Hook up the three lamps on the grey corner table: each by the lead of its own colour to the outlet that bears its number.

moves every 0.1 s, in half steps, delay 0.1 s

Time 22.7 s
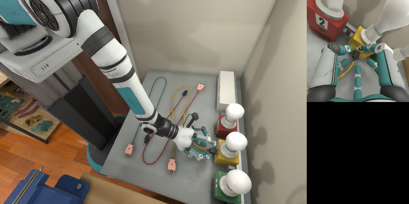C551 R534645294583549474458527413054t500465647i533489646m521528647r480528646l467489647e452517327

R487464543501484510500i507498500m504506500r495506500l493498500
R492466560501474518500t500495500i505498500r497504500l495498500
R497474569502470522500
R501478572502468522500m501501500
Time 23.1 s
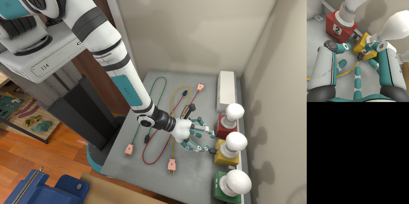C551 R532639305581557486467524408068t500457647i540487647m525534647r475534647l460487647e451505330

R504484576500468521500
R507486579499468519500
R510488582499466517500
R510490582499464517500
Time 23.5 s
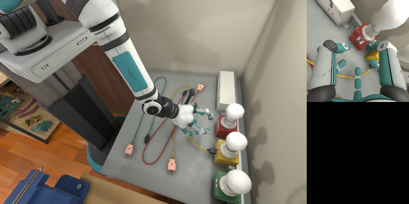C551 R533636322573568503486520403070t500457647i541487647m525535647r475535647l459487647e452499336

R511494584498464515500
R512496586497464511500
R513498590498462507500
R515498591499462504500
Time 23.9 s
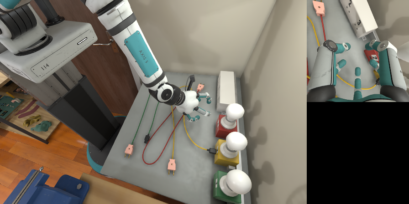C551 R536636341563575520510517402070t500457647i541487647m525535647r475535647l459487647e454497344

R515502591501462504500
R517504591502462499500
R515506589503462497500
R515508589507462496500
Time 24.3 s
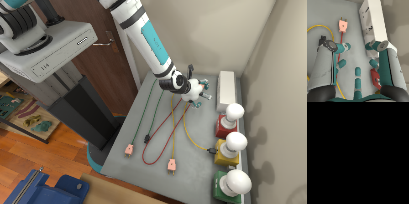C551 R540637361554576536537517409070t500457647i541487647m525535647r475535647l459487647e457501351

R516512587509464495500
R517516583510466493500
R514518573512468492500
R510518557511474495500
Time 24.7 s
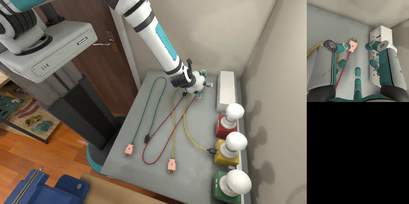C551 R543640380545571554560520422070t500457647i541487647m525535647r475535647l459487647e461511356

R506518538507482496500
R503516520505488496500
R500510506504494499500
R498502501502498499500
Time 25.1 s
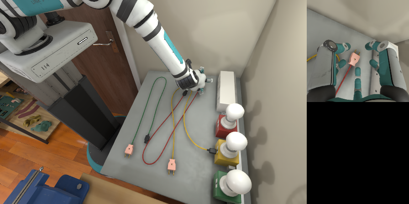C551 R545644388539567562569523432070t500457647i541487647m525535647r475535647l459487647e462518357

hold
hold
R512510505500502500500
R524524510500504500500
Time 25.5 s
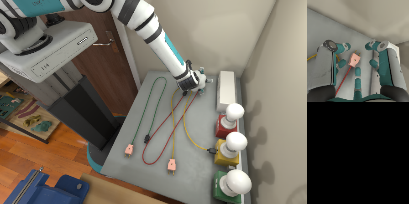C551 R545644388539567563570523432070t500457647i541487647m525535647r475535647l459487647e462520357

R517528510
R505522505t500502500i499501500m499498500r501499500l502501500
R498512501t500506500i495502500m497495500r503496500l505502500
R496506499t500509500i492503500m495493500r505493500l508503500
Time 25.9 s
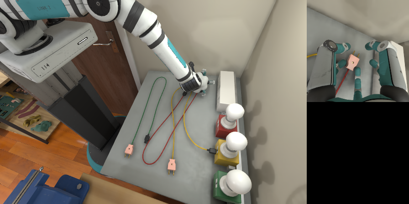C551 R549650389540567562569523431068t500458647i541487647m525534647r475534647l460487647e463526358

R497502497t500510500i490503500m493491500r506491500l510503500
R497502497500502500500t500511500i489503500m493491500r507491500l511503500
R495502497i489503500r503496500l505502500
R495500497t500501499i498501499m498498498r501497498l503502498
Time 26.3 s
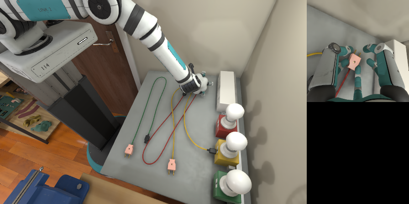C551 R549651389540567562568523430046t500470647i530490647m518524647r482527647l470488647e463527358

Rt500499498i499500498m499498497r501496497l504503497
Rt500499498
R498486499i500500499l503503498
R498474499r500496499
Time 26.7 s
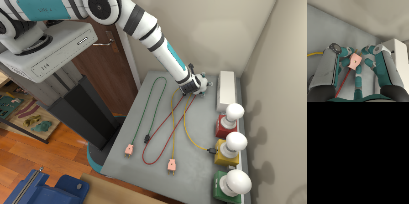C551 R548652389540567562568523430042t500471645i527491645m516521644r484527645l472488646e463526358

R498460499
R496458499
R498470501
R498488501
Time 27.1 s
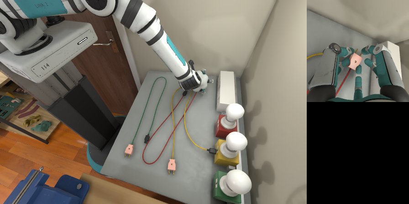C551 R548644388541567562568523430042t500471645i527491645m516521644r484527645l472488645e462520358

hold
hold
hold
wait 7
R498494499500508500500
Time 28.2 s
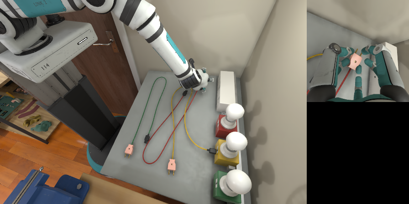C551 R548644389541567562568523430042t500471645i527491645m516521644r484527645l472488645e462520358

R498490499500516500500
R495488497502524499500
R495486495502532499500
R493490491501536502500
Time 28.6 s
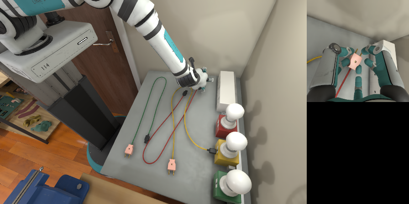C551 R548642388548567556558524422042t500471645i527491645m516521644r484527645l472488645e462514360

R495492489501536502500
R494496487501536502500
R494498487501536502500
R497500488498536501500
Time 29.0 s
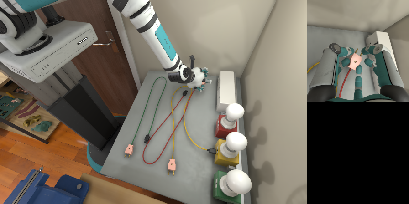C551 R548641385561567542535525410042t500471645i527491645m516521644r484527645l472488645e461509363

R499502490498538501500
R499504490501538502500
R500504492501536502500
R502504491500536500500
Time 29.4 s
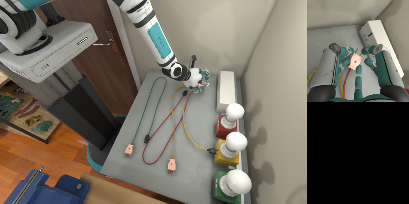C551 R549643383569568525509525404042t500471645i527491645m516521644r484527645l472488645e461508369

R502504493500538500500
R504506493501538502500
R505504495501536502500
R507504494501536502500
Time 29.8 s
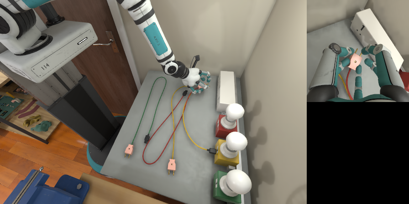C551 R550644381572569506483526405042t500471645i527491645m516521644r484527645l472488645e461509375

R507504496500536500500
R505504496500534500500
R505502496498528501500
R505502496499520502500
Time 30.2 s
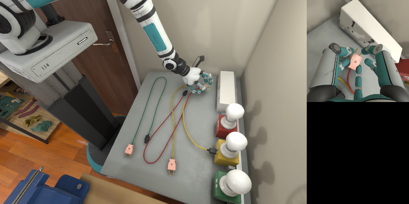C551 R552646380571570489460526412042t500471645i527491645m516521644r484527645l472488645e461511381

R505502496500512500500
R501500498500506500500
R500498500500502500500
R498496501
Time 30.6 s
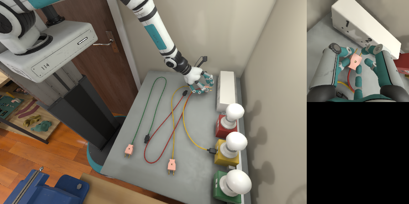C551 R553647379569570483453525415042t500471645i527491645m516521644r484527645l472488645e461513382

hold
hold
hold
hold
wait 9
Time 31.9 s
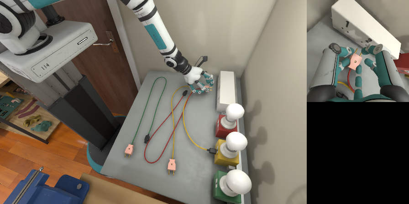C551 R553646379569570483453525415042t500471645i527491645m516521644r484527645l472488645e461512382

hold
hold
R510498491502502499500
R523500485502504499500
R525502487502504499500
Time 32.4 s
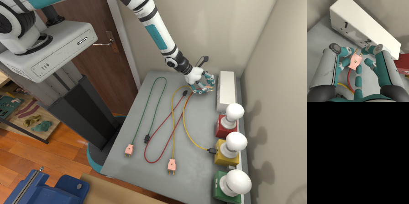C551 R556647378569570483452526416042t500471645i527491645m516521644r484527645l472488645e462514381

R522502490
R517498493
R511496495
R505496496
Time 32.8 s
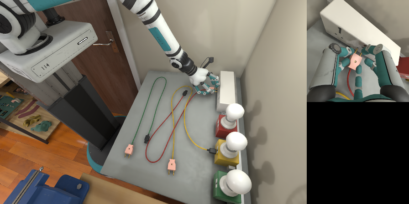C551 R560647376569571482452526417042t500471645i527491645m516521644r484527645l472488645e462517380

R505498496
R503498497
R503498497
hold
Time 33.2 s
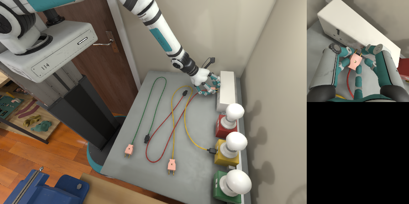C551 R561647376569571482452526417042t500471645i527491645m516521644r484527645l471488645e462518380

hold
hold
hold
hold
hold
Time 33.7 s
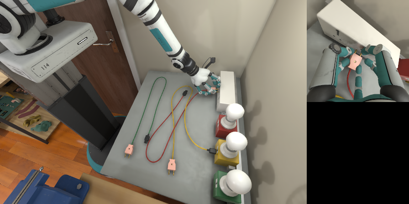C551 R561647376569571482452526417042t500471645i526492644m516521644r484527645l471488645e462518380

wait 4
R496496499495502489500t500501500i499500500m499499500r501495499l504504499
R492496500492502479500t500505498i494502497m495494497r504490496l510505496
R490498503492500477500t500508497i490503495m493491495r506487494l514507494
R492500502493500481500r505487494
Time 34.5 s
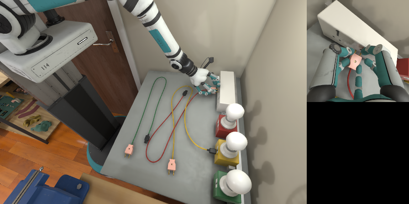C551 R561647376575563479453527416036t500474644i523492643m514519643r486526645l473488645e462520382

R496500501493500483500t500506498i493502497m496494497r504486494l512508494
R498500499494500485500m498497499r502487495
R499500498494500485500i498501500r502487496
R504500499496500485500
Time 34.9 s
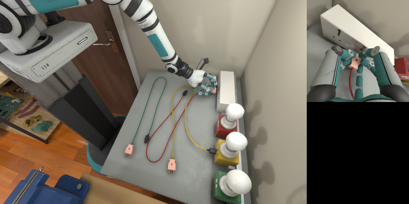C551 R560647376581554476457528414023t500481641i515495639m509512639r490524643l478487643e462524383

R506498498497500490500
R507498496
R507498496l508509496
hold
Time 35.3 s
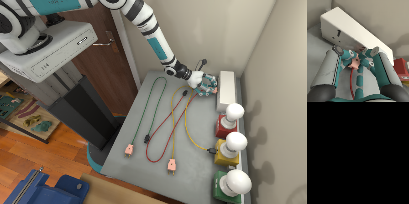C551 R561648376584549476458529414023t500481641i515495640m508511639r492524643l479487643e462526384

hold
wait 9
R501494498t500497502i503499502m502503502r497491498l504509498
R501490498498502499500t500496502i505498502m503504503r497492498l503508498
R501488498t500501500i499500500m499499500r500487496l508510496
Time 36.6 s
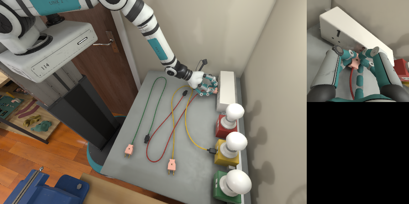C551 R561648376584549476458529414024t500480642i516495641m509512640r491524643l479486643e462526384

R501488498500500500500t500503498i496501498m497497498r503487494l510510494
R501488498t500501500i499501500m499499500r501489497l508506497
R501486498t500493503i508498504m506508504r496496500l500504500
R501486498t500487505i516495506m511514506r492502502l493501502
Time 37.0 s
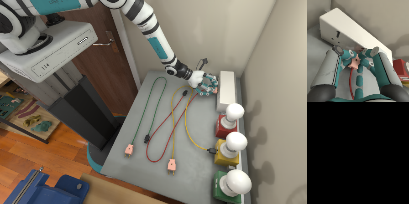C551 R561647376583549475458528414024t500481642i515495640m508512640r490524644l477487644e462525384

R500486500498500499500t500490504i512496505m509512505r495501502l495502502
R496490499t500491502i511496503m507510503r493502501l493502501
R492492500t500497501i505498502m503504502r495500501l495503501
R488494501t500495500i506498501m503505501r494502500l493502500
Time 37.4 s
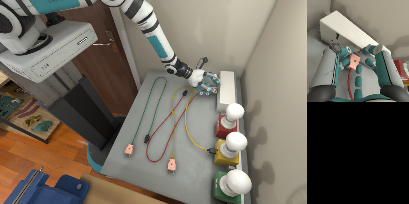C551 R561645376584548475458527413049t500468646i530490646m519525646r481528647l469488647e462523384

R483496505t500494500i506498500m504506501r493504500l491501500
R477500506501500504500r494505500l494499500
R477500506t500499500i501500500m500501500r501500500l501499500
R478502504t500502500r504498500l505499500
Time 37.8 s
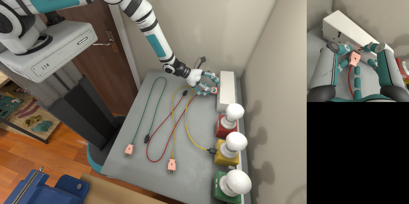C551 R558645377583550475458527414062t500462646i536488647m522531647r474532647l461489647e462521385

R482504503497500497500t500501500m498498499r503499499l503499499
R488504503t500504500i496501500m498496500r503497500l504501500
R492504502t500505500i495502500m497495500r504496500l505502500
R494504500i495502500r503496500
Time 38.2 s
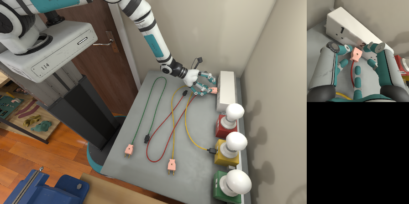C551 R555646378584548474458527413055t500465646i533489647m520528647r478529647l466489647e462522386

R494506500t500505500i495502500m497496500r504496500l505502500
R496504499t500505500i494501500m497496500r503495500l506502500
R498504499t500505500i494501500m497496500r503496500l506502500
R498502499t500505500i494501500m497495500r503495500l506502500
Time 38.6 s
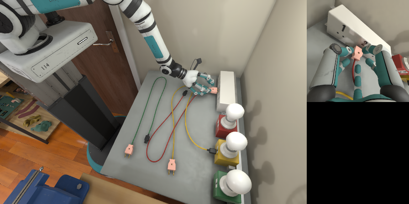C551 R555647378584548474458526413042t500472646i527491647m517523647r482524647l472491647e462524386

R498502499t500505500i494502500m497495500r503495500l506502500
R498502501t500505500i494502500m497495500r503495500l506502500
R498504501t500505500i494502499m496495499r504495499l506502499
R498502499t500505500i494502499m496495499r504495499l506502499
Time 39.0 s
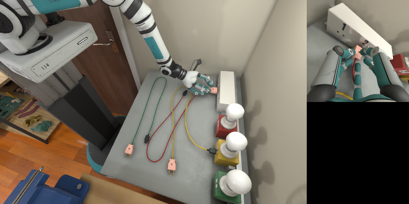C551 R555649378584548474458527413030t500478646i520493647m514518647r486519647l479493647e462525386

R499500498t500505500i495502500m497496500r504496500l506502500
R503498497t500505500m497496500r503496500
R507496496t500502500i500501500m499499500r501498500l501500500
R513492494t500504498i493502497m496495497r504494497l507502497
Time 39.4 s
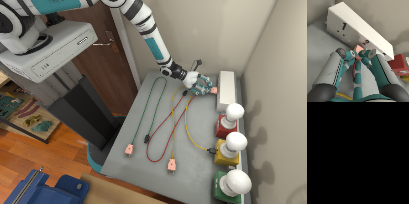C551 R555649378583549474458526413018t500484647i515495647m510513647r490515647l484495647e462525386

R517490493t500506497i491503495m495493495r505492495l510503495
R521490492m495494496
R523490492r505493496
R523490492t500502499i497501499
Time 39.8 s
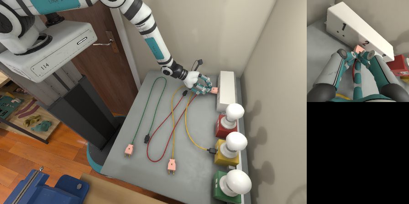C551 R556649377583550475458526413013t500487645i509497644m509511645r490514646l483494647e462525385

Ri498500499
R507494496t500499500i501499500m498498498r503496498l507503497
R498492499t500497501i505498501m500501500r501499499l503501498
R490486503t500492502i511496503m504506502r497504501l497499500
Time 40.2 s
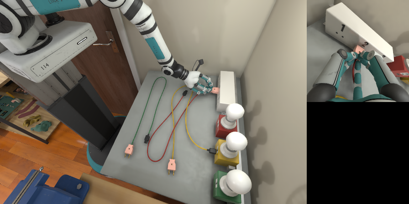C551 R557648377583549475458526413013t500486645i510497644m508511645r491513646l484494647e462525385

R485480504t500489502i514495503m507509502r494508501l492498500
R484486502t500487501i514495502m508511501r492511501l487496500
Rt500488500i513496501m508510500r492510500l487496500
R496498499t500489500i511496500m507510500r493509500l489497500
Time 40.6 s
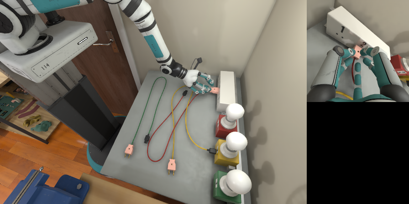C551 R555646378584548474458527413038t500472647i525492647m515522646r484522646l474491646e462522386

hold
hold
hold
R484482502i501500500
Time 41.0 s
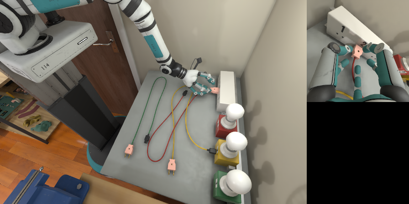C551 R555646378584548474458527413053t500465647i533489646m520528646r479528646l467490647e462522386

R472468504500496500500
R468464503501482502500
R466472499499468504500
R466478497499462504500
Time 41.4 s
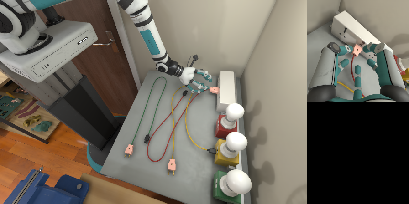C551 R549640379585550484468526409054t500465647i533489646m520528646r479528646l467490647e461513383

R466482497499462504500
R464484498499460504500
R462486498499460504500
R462492496499460504500
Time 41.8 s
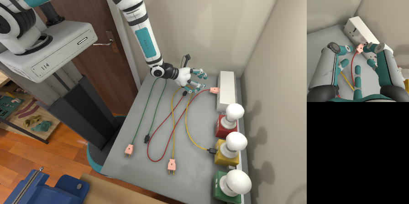C551 R541637379585553508494524403054t500465647i533489646m520529646r479528646l467490647e461506373

R462494496499460502500
R461498494499460504500
R463498494499460504500
R463500494499460504500
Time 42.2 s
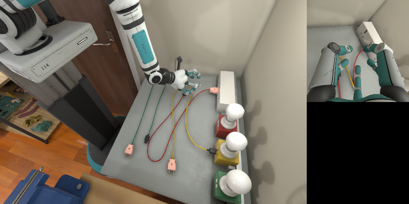C551 R534637379578555530521523405054t500465647i533489646m520529646r479528646l467490647e460503362

R463504494499460504500
R465508493499460504500
R465512493499460504500
R467516493499460504500
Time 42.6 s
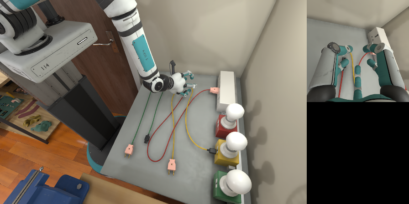C551 R526639379564558550546523414054t500465647i533489646m520529646r479528646l467490647e459504353

R471518493499462504500
R478520494499466504500
R484520496499470504500
R491516498501478502500
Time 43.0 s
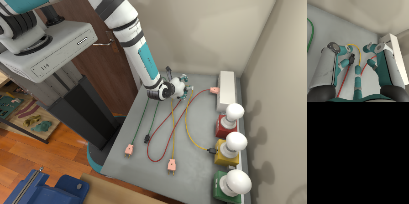C551 R521643378548560564565524428054t500465647i533489646m520529646r479528646l467490647e459509347

R496510499501486502500
R498504499
R498500499500498500500
hold
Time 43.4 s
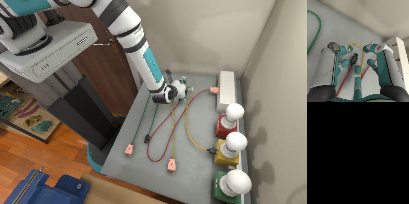C551 R521645378543560567570525433054t500465647i533489646m520529646r479528646l467490647e459512346

hold
R512510505
R524524510
R517528508500502500500
R505524503t500502500i499501500m500499500r501499500l502500500
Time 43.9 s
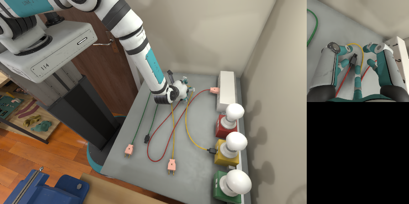C551 R524649380543560567570525433054t500465647i533489646m520529646r479528646l467490647e460517347

R498514501t500506500i495502500m497496500r503496500l505501500
R496506499t500509500i492503500m495493500r505493500l508502500
R496504499t500511500i490503500m494491500r506492500l510503500
R497504497t500506500i495501500m496494500r503496500l505502500
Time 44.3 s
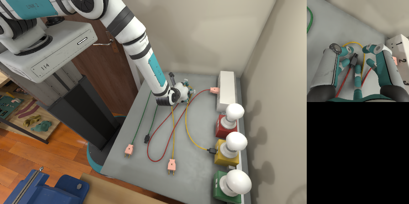C551 R524652380544560567569525432042t500472647i528491647m517524647r483524647l472491647e460519347

R496502495t500505500i495501500m497496500r499500500l500501500
R495502495t500502499i498501499m499499499r500497499l502502499
Rt500504498i494502497m497496497r503493497l507504497
Rt500504498i494502497m496495497r504492497l508504497
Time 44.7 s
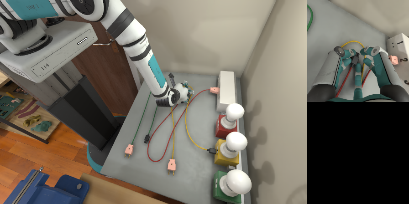C551 R524653379544560567569525432031t500478646i522493646m514519646r487522646l476490647e460520347

Rt500503498
R498496501t500502499l505505497
R498486499r500494498
R498474499
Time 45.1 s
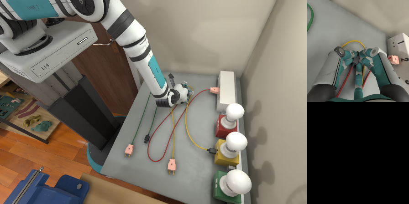C551 R524653379544560567569525432023t500482644i517494644m510515644r490520645l480490645e460519347

R498460499l503505498
R498458501
R498470501
hold
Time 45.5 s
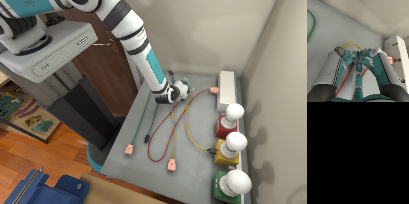C551 R524645379544560567569525432023t500482644i517494644m510515644r490520645l481490645e459513347

hold
hold
hold
R500488492500508500500
R500478484500516500500
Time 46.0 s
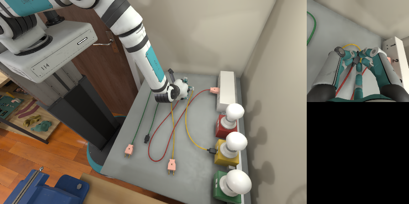C551 R524645379544560567569525432023t500482644i517494644m510515644r490520645l481490645e459512347

R500472469500526500500
R500474456500532500500
R504478449500536500500
R504484447500538500500
